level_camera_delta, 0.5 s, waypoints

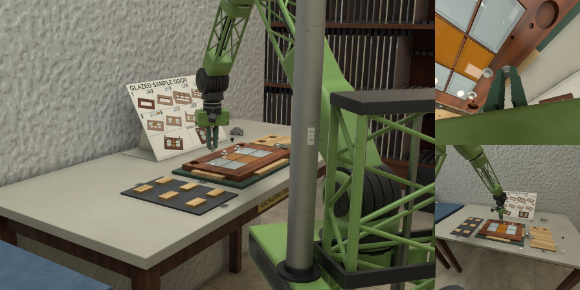R -18 454 1708, 0 100 1, -96 0 -29, 12. Base. Camera 497, 0 25 97, 100 0 0

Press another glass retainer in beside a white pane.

R493506447499503500488 B500500500
